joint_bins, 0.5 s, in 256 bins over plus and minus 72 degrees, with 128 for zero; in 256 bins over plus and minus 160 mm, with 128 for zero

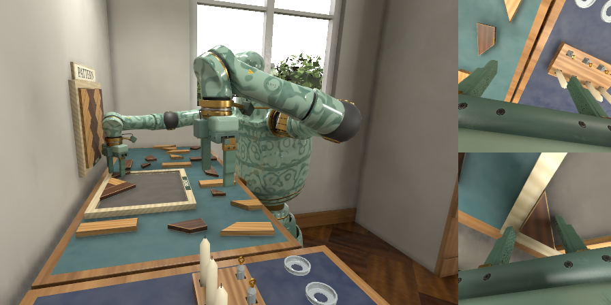R joints 93 23 -74 55 -143 114 138, 663 -214 36, -1 0 -100, -58 82 0, 63. L joints 121 73 -86 94 152 -142 78, 482 456 213, -1 0 -100, 0 100 0, 110. Torso joints 211. Base. Camera 685 937 378, -42 -88 -23, -90 43 3

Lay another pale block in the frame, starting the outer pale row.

135 143 125 151 132 138 117 146 128 128 128 128 128 128 128 255 128 128 128 128
